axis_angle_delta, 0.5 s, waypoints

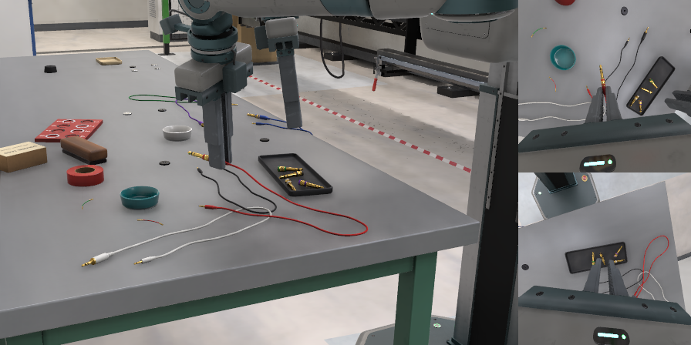R 520 85 105, -9 15 -98, 47 88 9, 17. L 673 136 71, -12 -18 -98, -83 -52 20, 7. Base. Camera 1053 1084 387, -40 -86 -32, -91 42 1

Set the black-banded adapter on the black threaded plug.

right position: -2.8 0.2 -0.7; rotation: -0.10 -0.17 0.98 51.0; gripper: 1.4
left position: 1.5 -1.6 -5.3; rotation: 0.77 -0.56 0.31 13.4; gripper: 0.0
base: 0.0 0.0 0.0
